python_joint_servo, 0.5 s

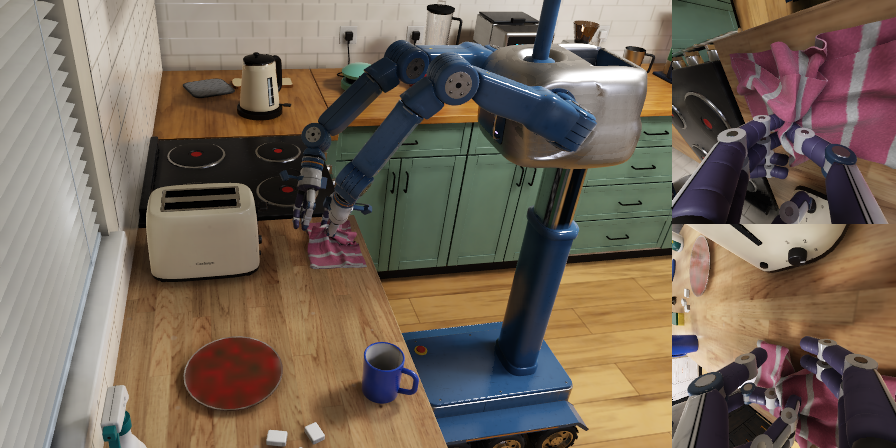R joints 105 -19 54 62 -39 59, 704 85 69, 23 59 -77, 13 -80 -58, 36, tips 0 -27 146, 12 26 147, -12 26 147. L joints 117 -4 82 56 -37 -144, 636 87 54, 15 -48 -86, 21 87 -45, 0, tips 0 9 147, 12 -6 148, -12 -5 148. Torso joints 840. Camera 908 1398 931, -18 -82 -54, -98 19 5
right.servo_j([1.840, -0.327, 0.950, 1.089, -0.673, 1.025])
right.gripper.move(0.036)
right.move_thumb(0.000, -0.027, 0.146)
right.move_index(0.012, 0.026, 0.147)
right.move_middle(-0.012, 0.026, 0.147)
left.servo_j([2.045, -0.063, 1.429, 0.983, -0.638, -2.512])
left.gripper.move(0.000)
left.move_thumb(0.000, 0.009, 0.147)
left.move_index(0.012, -0.006, 0.148)
left.move_middle(-0.012, -0.005, 0.148)
torso.move(0.840)

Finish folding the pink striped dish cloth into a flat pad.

right.servo_j([1.856, -0.328, 0.957, 0.971, -0.771, 1.156])
right.gripper.move(0.046)
right.move_thumb(0.000, -0.032, 0.146)
right.move_index(0.012, 0.031, 0.147)
right.move_middle(-0.012, 0.031, 0.147)
left.move_thumb(0.000, -0.007, 0.139)
left.move_index(0.012, 0.007, 0.142)
left.move_middle(-0.012, 0.008, 0.142)
